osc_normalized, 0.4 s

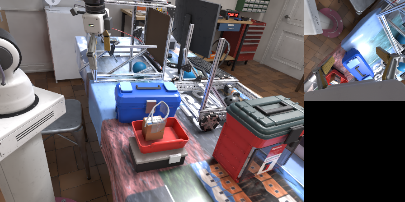R 297 -170 238, 16 -1 -99, 97 19 16, 144. Camera -377 -578 534, 83 22 -51, 33 -94 12

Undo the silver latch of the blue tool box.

[-0.063, -0.556, -0.018, 0.018, -0.020, -0.717, -0.14]
